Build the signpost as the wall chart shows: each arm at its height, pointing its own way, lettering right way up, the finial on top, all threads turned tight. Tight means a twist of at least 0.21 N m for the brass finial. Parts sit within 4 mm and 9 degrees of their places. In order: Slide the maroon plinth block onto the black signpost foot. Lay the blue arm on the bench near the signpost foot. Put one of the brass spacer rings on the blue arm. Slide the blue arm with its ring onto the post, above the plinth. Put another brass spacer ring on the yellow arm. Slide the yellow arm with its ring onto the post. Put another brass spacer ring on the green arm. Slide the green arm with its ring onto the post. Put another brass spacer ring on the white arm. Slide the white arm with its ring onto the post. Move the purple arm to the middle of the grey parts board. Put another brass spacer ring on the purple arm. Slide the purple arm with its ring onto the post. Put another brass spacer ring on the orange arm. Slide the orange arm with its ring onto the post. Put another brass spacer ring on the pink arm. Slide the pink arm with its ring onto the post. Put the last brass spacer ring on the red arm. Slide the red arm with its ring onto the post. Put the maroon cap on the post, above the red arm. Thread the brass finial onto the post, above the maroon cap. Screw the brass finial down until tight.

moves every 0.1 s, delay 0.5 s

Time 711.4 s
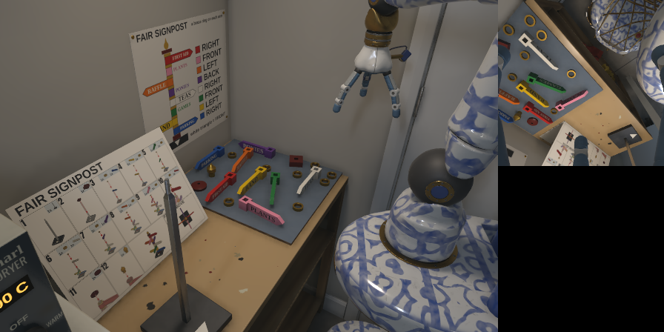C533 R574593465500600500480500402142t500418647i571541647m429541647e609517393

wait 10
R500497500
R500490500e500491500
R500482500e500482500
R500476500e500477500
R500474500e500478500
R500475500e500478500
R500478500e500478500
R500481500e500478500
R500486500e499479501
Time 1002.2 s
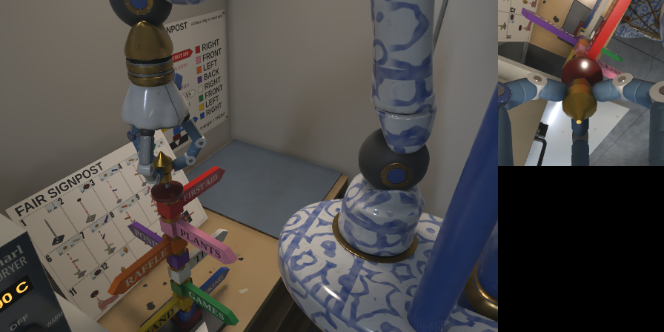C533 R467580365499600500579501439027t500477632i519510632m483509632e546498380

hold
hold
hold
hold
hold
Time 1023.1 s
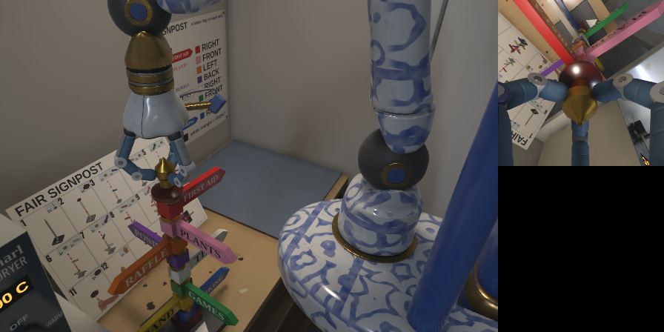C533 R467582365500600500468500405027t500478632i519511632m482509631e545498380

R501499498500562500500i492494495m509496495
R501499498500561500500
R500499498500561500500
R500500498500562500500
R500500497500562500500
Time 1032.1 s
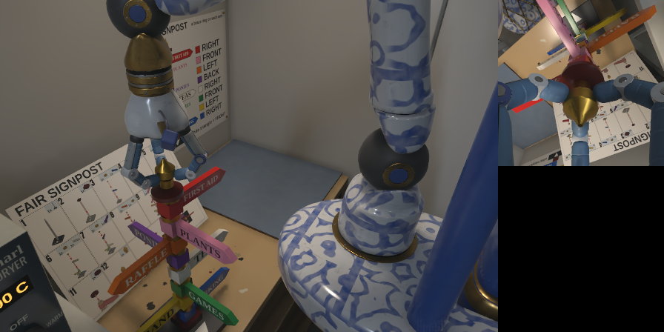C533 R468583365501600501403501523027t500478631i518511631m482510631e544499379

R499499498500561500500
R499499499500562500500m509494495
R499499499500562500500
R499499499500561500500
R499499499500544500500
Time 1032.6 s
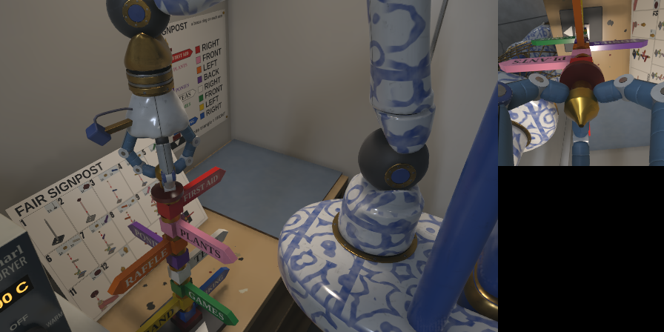C533 R468583365501600500489500599027t500479631i519511632m482510631e544499379

R499499499500520500500
hold
hold
Rt500504498i491496495m508495495
Rt500502499i496498498m504498498
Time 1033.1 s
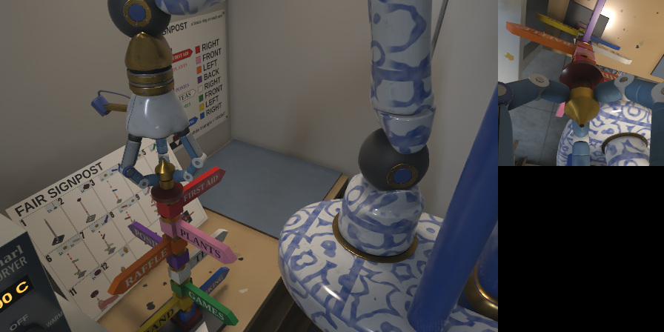C533 R468583365501600499577500564027t500479631i519511632m482510632e544498379

Rt500499500i500500501m500500501
Ri501500500m499500500
Rt500498500i501500500m499500500
Rt500498500i501501499m498501499
Rt500496500i503501499m497501499
Rt500497500m497501499
Rm498501500
Rt500499501m498501501
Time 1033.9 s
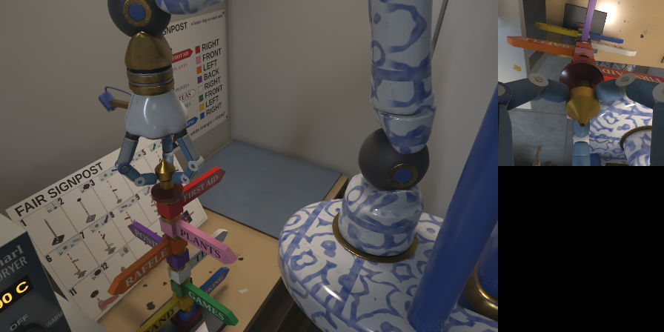C533 R468583365501600499582500557030t500478631i521513633m481511632e544498379

Rt500499501i500500501
R500500500500482500500t500499501m499501501
R500500500500458500500
R500500501500443500500
R500500501500439501500
R500500501500439501500
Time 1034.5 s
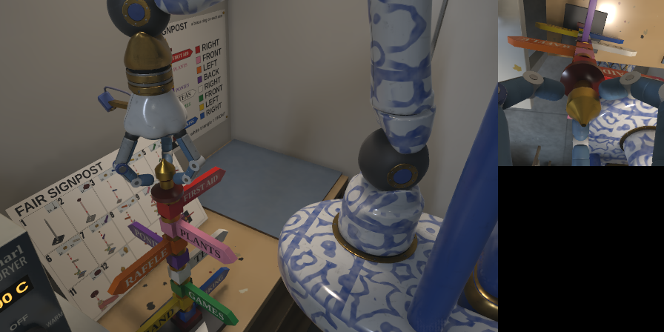C533 R468583365501600499582500557038t500474632i524514632m477513632e544498379

R500499500500438500500
R500499500500438500500
R500500500500438500500
R501500501500439500500
R500500501500439500500
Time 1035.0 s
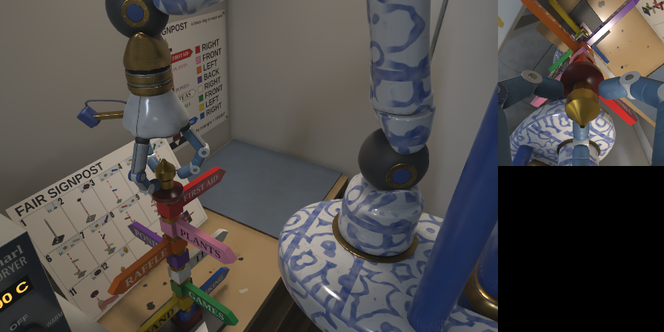C533 R468583365501600500513500599038t500473632i524514633m477513633e544499379

R500500500500438500500
R500500500500438500500
R500500500500439500500
R500499500500439500500
R500499500500438500500
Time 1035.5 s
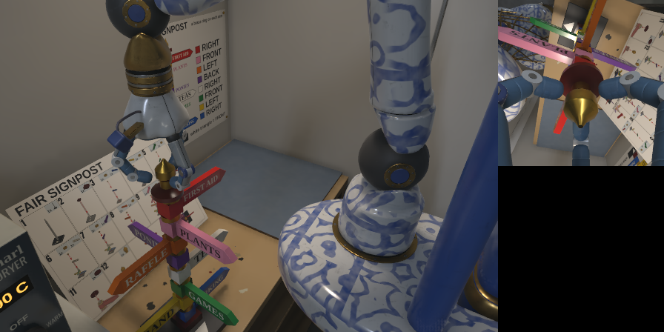C533 R468583365501600501423500563038t500473632i524514633m477514633e544499379

R500500500500438500500
R500500500500438500500
R500500500500439500500
R500500500500439500500
R500500500500438500500
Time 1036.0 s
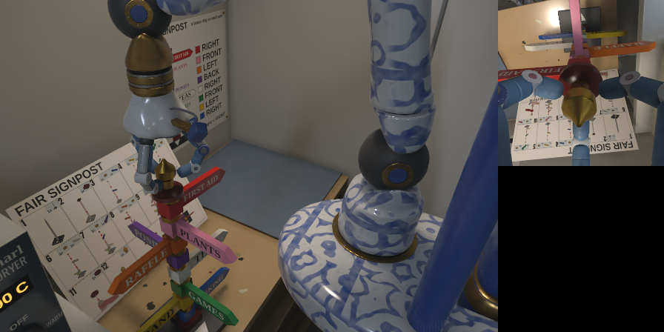C533 R468583365500600501409500458038t500473632i524514633m477514633e545498380

R500500500500438500500
R500499500500439500500
R500499500500439501500
R501500500500439501500
R501500500500456500500
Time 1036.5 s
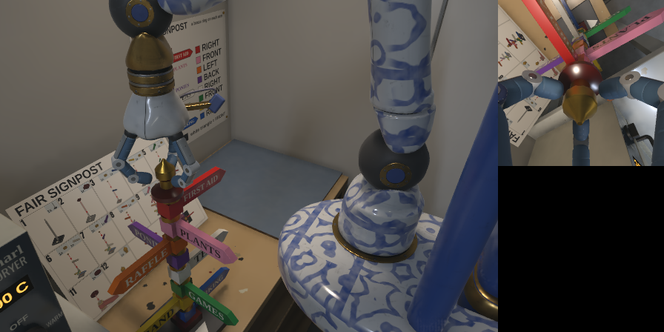C533 R467583365499600500498500400038t500473632i524514633m477514633e545498380

R500500500500480500500
hold
hold
Rt500501500i499499500m501499500
Rt500505500i496498500m504498500
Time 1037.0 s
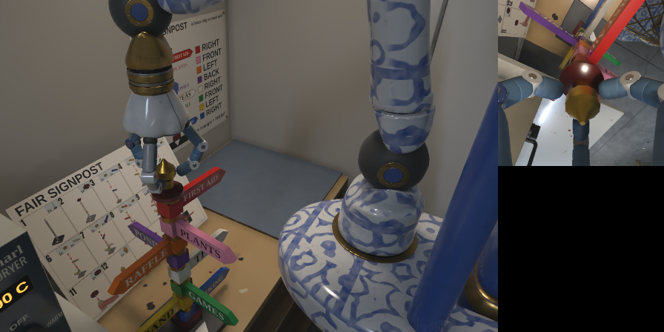C533 R467583365500600499589500455038t500473632i524514633m477514633e545498381

Rt500505500
Rt500504500i496498500m504498500
Rt500503500i500500499m504497500
Rt500498500i499499500m501499500
Rt500500499i496497498m503498498
Rt500503497i492496496m505497496
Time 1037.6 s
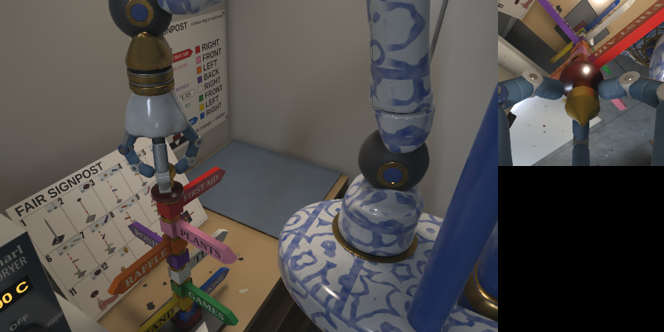C533 R467583365500600499596500471036t500474632i522513633m478513633e544498381

R500500500500501500500t500503498i493497497
R500499500500518500500i494497497
R500499500500542500500t500503499i493496496m506497497
R500499500500557500500t500504498i492496495m507496496
R500499500500561500500i491496495m508496496
R500499500500561500500t500505497i490496494m508495495
R500499500500561500500t500506497i489495494m509495494
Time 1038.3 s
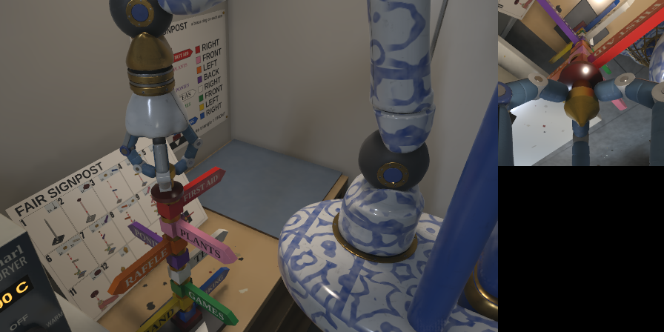C533 R468583365500600499595500470028t500478631i520511632m482510632e545498381

R500499500500562500500
R500499500500562500500
R500499500500562500500
R501499499500562500500
R501499499500562500500
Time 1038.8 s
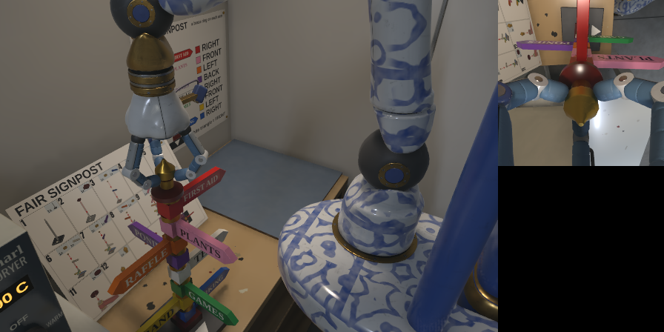C533 R468583365499600500532500405027t500478632i520510632m482510632e545498380

R501499499499562500500
R500499499499562500500
R500499499500561500500
R500499499500561500500
R500499498500562500500
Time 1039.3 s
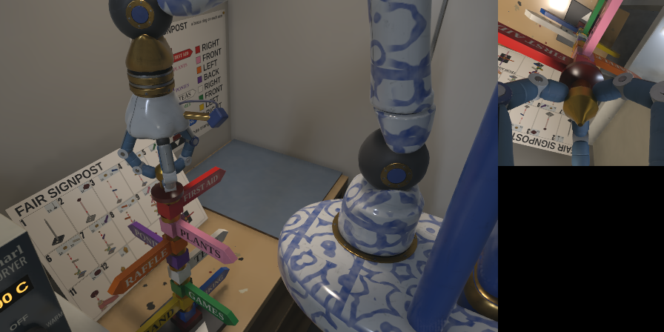C533 R467583365499600501429501430027t500478632i519510632m482510632e545498380

R500499498500562500500
R500499498500562500500
R500499498500562500500
R499499498500562500500
R499499499500561500500
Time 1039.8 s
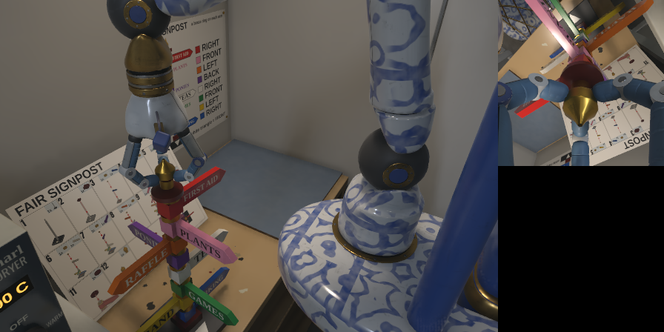C533 R468583365501600501406500533027t500478632i519510632m482510632e544499379

R499499499500561500500
R499500499501562500500
R499500499501561500500
R499499499500544500500
R499499499500520500500
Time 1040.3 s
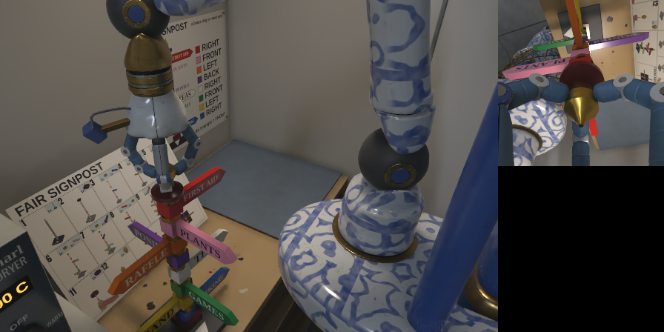C533 R468583365502600500490500599027t500479631i518511632m482510632e544499379

hold
hold
R500500500500500500500
hold
hold
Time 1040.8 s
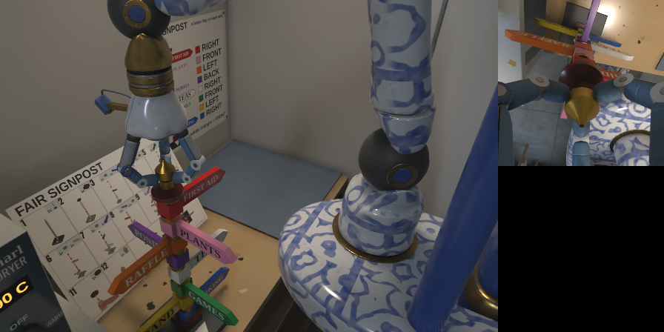C533 R468583365501600499580500561027t500479631i519511632m482511632e544499379

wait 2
Rt500502498i495497497m505497497
Rt500501500i499500500m501500500
Rt500499500i501500500m499500500
Rt500498500i501501500m499501500
Rt500498500i501501500m498501500
Rt500497500i502501500m498501500
Rt500497500i503502500m497502500
Ri502501500m498501500
Rt500498501m498501500
hold
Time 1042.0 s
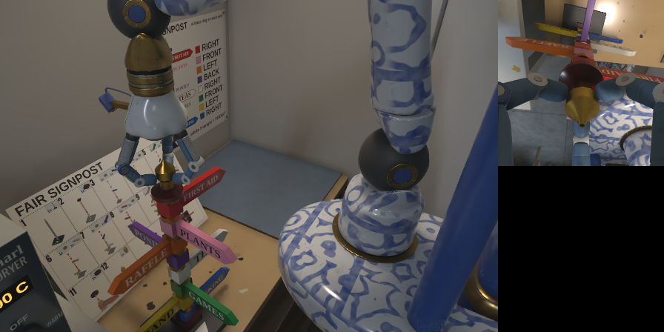C533 R468583365501600499582500557031t500477631i521512633m480512632e544498379

R500499500500486500500
R500499500500462500500m499500500
R500500500500445500500
R500500500500439500500
R500500500499439500500
R500499500499439500500
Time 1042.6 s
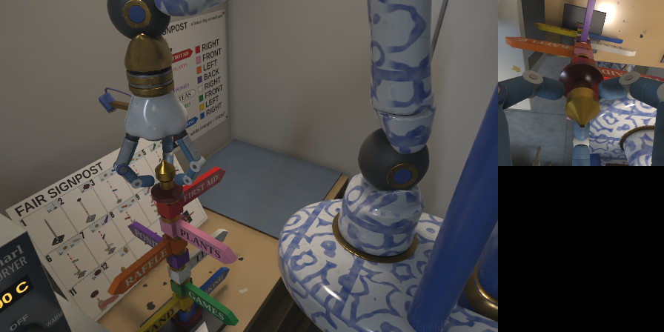C533 R468583365501600499582499557038t500473632i523514633m477513632e544499379

R500500501500438500500
R500500500500438500500
R500500500500438500500
R500499500500439500500
R500499500500439500500
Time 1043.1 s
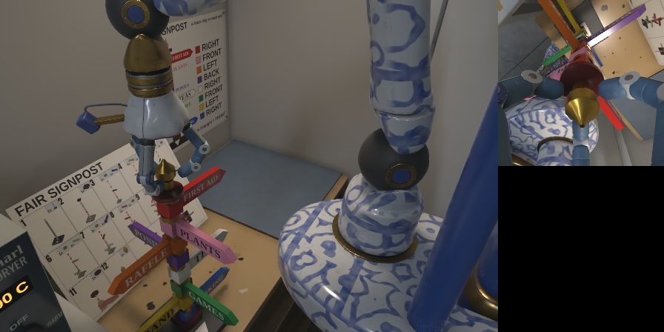C533 R468583365502600500506500600038t500473632i523514633m476513632e544499379

R500500501500439500500
R500500501500438500500
R500500500500438500500
R500500500500439500500
R500500500500439499500
